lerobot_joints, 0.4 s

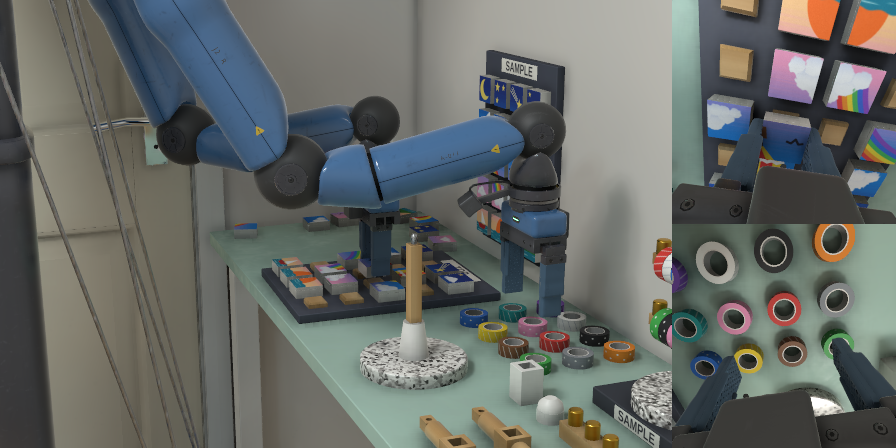R joints 17 23 82 0 -105 -17, 549 -362 77, 0 0 -100, 0 -100 0, 94. L joints -39 17 86 0 -104 -143, 435 -73 51, 0 1 -100, 3 100 0, 41. Torso joints 709. Base. Camera -149 -1628 568, 31 91 -26, 95 -32 -1
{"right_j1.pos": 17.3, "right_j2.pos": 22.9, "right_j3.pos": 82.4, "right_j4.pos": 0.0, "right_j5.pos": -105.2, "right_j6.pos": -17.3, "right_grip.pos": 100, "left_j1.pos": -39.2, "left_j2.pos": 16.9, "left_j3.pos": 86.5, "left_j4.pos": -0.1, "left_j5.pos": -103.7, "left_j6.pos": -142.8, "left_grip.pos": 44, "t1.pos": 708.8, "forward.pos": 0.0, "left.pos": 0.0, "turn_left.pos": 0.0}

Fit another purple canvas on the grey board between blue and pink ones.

{"right_j1.pos": 17.3, "right_j2.pos": 22.9, "right_j3.pos": 82.3, "right_j4.pos": 0.0, "right_j5.pos": -105.2, "right_j6.pos": -17.3, "right_grip.pos": 100, "left_j1.pos": -39.1, "left_j2.pos": 16.7, "left_j3.pos": 83.7, "left_j4.pos": -0.1, "left_j5.pos": -100.5, "left_j6.pos": -142.8, "left_grip.pos": 34, "t1.pos": 708.8, "forward.pos": 0.0, "left.pos": -0.2, "turn_left.pos": 0.0}
